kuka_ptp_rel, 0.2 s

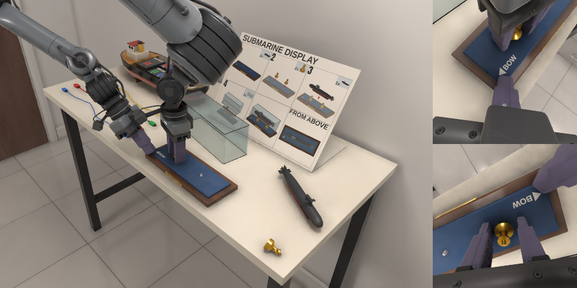R joints 18 48 -56 92 -59 -40 144, 330 -295 37, 0 0 -100, 60 80 0, 37. L joints 40 -2 -101 63 -21 -19 48, 317 -211 34, 8 -57 -82, -99 -14 0, 0. Torso joints 620. Base. Camera -362 -735 636, 75 34 -57, 43 -90 2

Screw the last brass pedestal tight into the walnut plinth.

R: PTP_REL {A1 0.36, A2 1.15, A3 0.74, A4 2.54, A5 -2.61, A6 -0.01, A7 1.40}
R: GRIP(24.2)
